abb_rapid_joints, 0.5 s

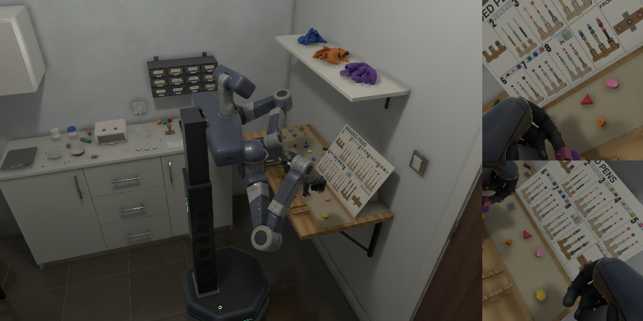R joints 92 63 -49 129 93 -101 -1, 320 -292 1066, 0 0 -100, 87 49 0, 13, tips 17 27 106, 18 66 108, 6 43 74, -10 40 66, -21 39 59. L joints -7 103 -97 111 69 -100 124, 343 -62 1002, 0 0 -100, -99 -14 0, 3, tips 18 -33 107, 19 -58 108, 6 -45 65, -10 -42 58, -22 -41 53. Torso joints 579. Base. Camera -297 -1358 2062, 23 79 -57, 96 -28 0
T_ROB_R: MoveAbsJ [91.5,63.1,-48.6,129.0,92.7,-100.9,-1.1], vmax, fine, tool0;
T_ROB_R: g_MoveTo 13.0;
T_ROB_R: Set_thumb [17.0,26.8,106.3];
T_ROB_R: Set_index [17.5,66.4,107.6];
T_ROB_R: Set_middle [6.2,43.2,73.9];
T_ROB_R: Set_ring [-9.7,40.3,65.8];
T_ROB_R: Set_little [-21.4,39.4,59.2];
T_ROB_L: MoveAbsJ [-6.8,103.1,-96.8,110.6,69.4,-100.2,123.8], vmax, fine, tool0;
T_ROB_L: g_MoveTo 2.9;
T_ROB_L: Set_thumb [18.0,-33.2,106.7];
T_ROB_L: Set_index [18.7,-57.6,108.0];
T_ROB_L: Set_middle [6.4,-44.7,65.0];
T_ROB_L: Set_ring [-9.9,-42.3,57.9];
T_ROB_L: Set_little [-21.6,-40.7,53.0];
Set_torso [578.7];
Set_base [0.0,0.0,0.0];

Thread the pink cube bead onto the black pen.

T_ROB_R: Set_index [17.5,66.3,107.5];
T_ROB_R: Set_middle [6.2,43.6,73.4];
T_ROB_R: Set_ring [-9.7,40.3,65.9];
T_ROB_R: Set_little [-21.2,39.5,59.3];
T_ROB_L: MoveAbsJ [-6.7,103.1,-96.8,110.6,69.4,-100.1,123.7], vmax, fine, tool0;
T_ROB_L: g_MoveTo 12.3;
T_ROB_L: Set_thumb [17.4,-27.6,107.1];
T_ROB_L: Set_index [17.8,-65.2,108.1];
T_ROB_L: Set_middle [6.4,-43.7,68.5];
T_ROB_L: Set_ring [-9.9,-42.3,59.9];
T_ROB_L: Set_little [-21.1,-39.7,55.5];
